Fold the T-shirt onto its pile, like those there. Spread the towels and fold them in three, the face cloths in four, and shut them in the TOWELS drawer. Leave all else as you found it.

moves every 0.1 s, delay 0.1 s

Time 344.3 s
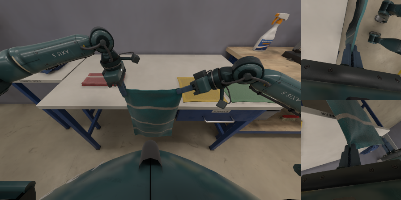C545 R536573338435567536433473431004e630554274 L476576338514599500503499400003e404532302 E500546

R501519517490507504500 L500519517
R500518517490507504500 L500519517
R500519518490507504500 L500519518
R500518519490506504500 L500518518
R500517519491506504500 L500517518
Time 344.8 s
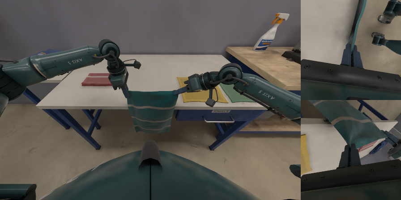C545 R536583347434569531428455447004e625559279 L476587347514599500503499400003e407537305 E500546

R500517518492506503500 L500517518
R500517519492506503500 L501517519
R500516520492505502500 L500516520
R500515521492505502500 L500514521
R500512522493505502500 L500512522
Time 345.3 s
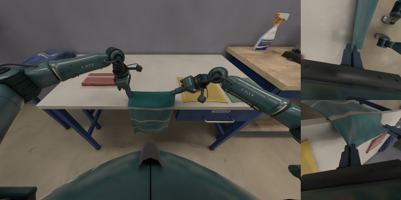C545 R536593357433569527426443463004e619564285 L476596358514599500503499400003e413542308 E500546

R501510523493505502500 L500510523501499500500
R501508525493505502500 L500508524
R500507525494505502500 L501507524500498500500
R500506523495504502500 L501505523500498500500
R500505520495503501500 L500504520501498500500
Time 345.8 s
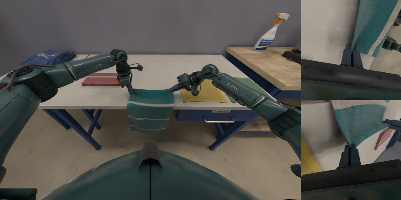C545 R536598370433570523426436478004e611566292 L476601370514599500504499400003e422544311 E500546

R500502516496503501500 L500502516501498500500
R500501512 L500501512
R500501506
R500500502500501500500 L500499502
hold
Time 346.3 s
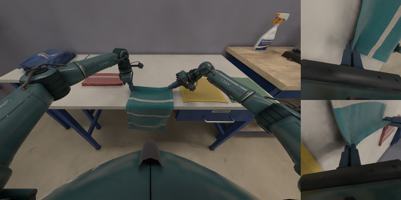C545 R536600377432570522427434484004e605566297 L477602378514599500506499400003e429545314 E500546

hold
hold
hold
hold
hold
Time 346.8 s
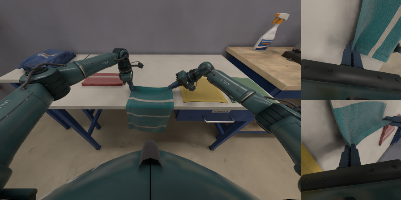C545 R536600377432570522426434485004e605566297 L476602378514599501506500400003e429544314 E500546

hold
hold
hold
hold
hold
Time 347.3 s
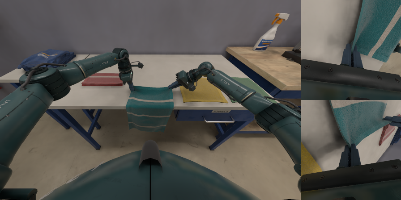C545 R536600377432570522426434485004e605566297 L476602378514599501506500400003e429544314 E500546

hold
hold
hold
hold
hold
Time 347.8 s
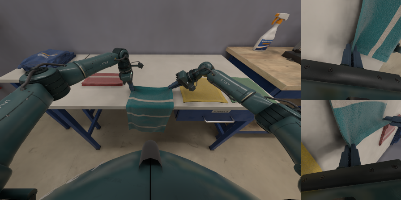C545 R536600377432570522426434485004e605566297 L476602378514599501506500400003e429544314 E500546

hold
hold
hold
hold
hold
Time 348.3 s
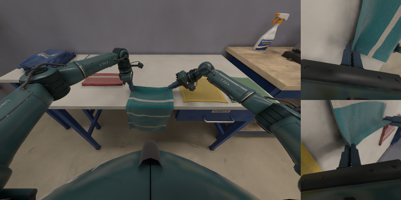C545 R536600377432570522426434485004e605566297 L476602378514599501506500400003e429544314 E500546

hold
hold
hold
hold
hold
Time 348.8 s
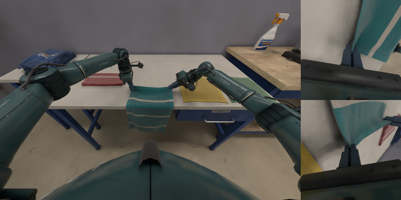C545 R536600377432570522426434485004e605566297 L476602378514599501506500400003e429544314 E500546

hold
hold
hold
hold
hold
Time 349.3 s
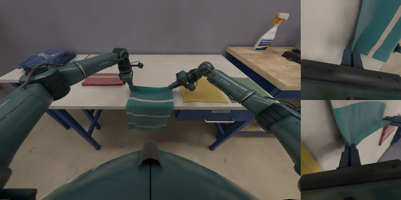C545 R536600377432570522426434485004e605566297 L476602378514599501506500400003e429544314 E500546

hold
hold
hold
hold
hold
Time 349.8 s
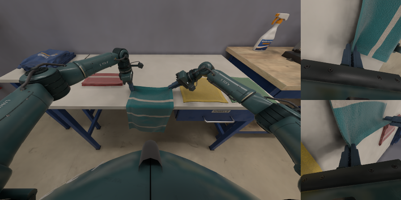C545 R536600377432570522426434485004e605566297 L476602378514599501506500400003e429544314 E500546

R501501503 L500501499
R501502505500500499500 L500502498500499500500
R500502506 L499503498
R500502505 L499503498
L500502498
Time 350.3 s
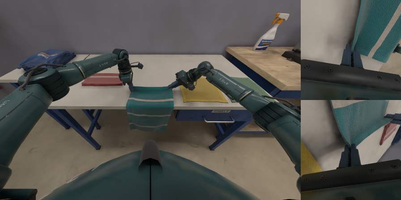C545 R536600379433571522426435485004e604565298 L476603377514599501507500400003e428545313 E500546

R501501501
hold
hold
hold
hold
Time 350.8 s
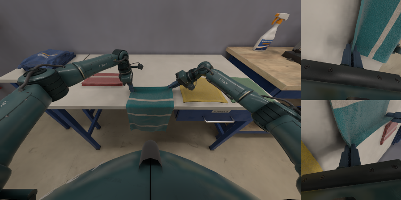C545 R536601380433571522426435485004e603565299 L476603377514599501507500400003e428545313 E500546

B502500500
B510500500
B522500500
B534500500
B544500499
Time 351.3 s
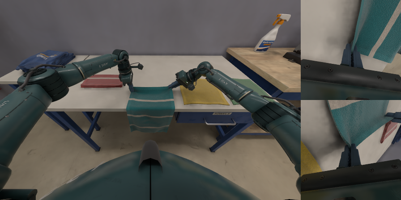C545 R536601380433571522426435485004e603566297 L476603377514599501507500400003e428545312 E500546

B551500499
B558500499
B563500499
B566500499
B566500500
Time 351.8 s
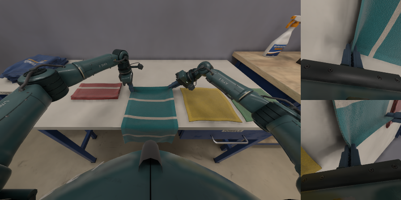C545 R536601380433571522426435485004e603565295 L476603377514599501507500400003e428545310 E500546

B566500500
B562499499
B556499499
R500499499 B549500499
B539500500
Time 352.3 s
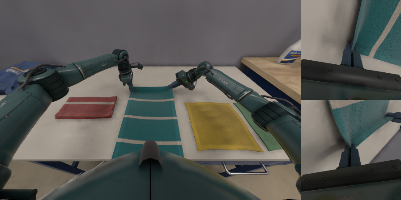C545 R536601380433571522426435485004e603565296 L476603376514599500507499400003e428545310 E500546

B530500500
B519500500
hold
hold
hold
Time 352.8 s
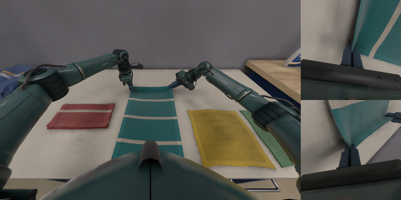C545 R536601380433571522426435485004e603565299 L476603376514599500507499400003e428545313 E500546

hold
hold
hold
hold
R500500500500500500504 L500500501501500500510
R500501500500499500512 L500500502501501499513
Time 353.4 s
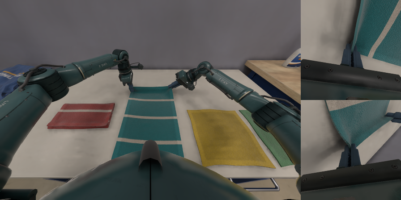C545 R536601380433571522426435485004e603565299 L476603377514599501507500400003e428545313 E500546

R500501501 L500500502501501499500
R501500502500500500511 L500501504502502498509
R505499504499501500500 L500500511506503497500
R510498506498501501506 L500499517508503496506
R514493506496503501500 L500497516509503495500
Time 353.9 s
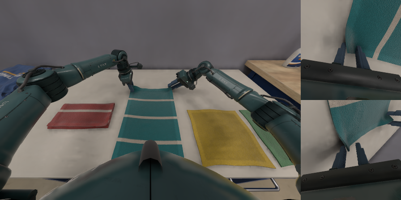C545 R538601381433571522426434485030e603565299 L476603380518598507503506400029e427546313 E500546

R517488504493506499500 L499495511507502495500
R515484502490509498500 L498490505504500496500
R511483500488510497504 L499488501502500497503
R507485500487511496500 L499488500
R504488500487511496500 L499489499500500499500
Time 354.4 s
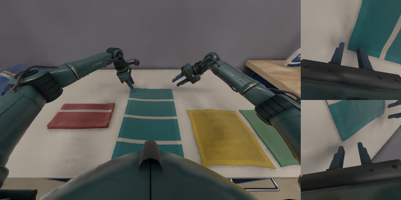C545 R545594382438576519424436507035e603560301 L476599384525596515502515401034e423545312 E500546

R501492500488511497500 L500490499
R499495499488512497500 L500493499499500499500
R498497499488513497500 L500494498
R498497499489512498500 L500494498498501500500
R497498498489512498500 L500494498
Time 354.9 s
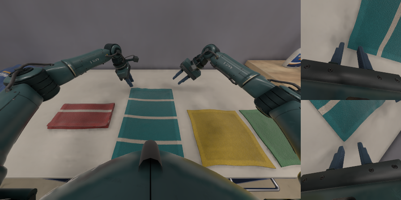C545 R545590382446583514426445538035e601554304 L476595383526596514502514401034e422544312 E500546

R496498498489513497500 L500495498498501500503
R496498498489514497500 L499495498
R496499497490514497500 L500495498498501499500
R496499497490514497500 L501496498
R496498498490513497500 L500497499498500500500
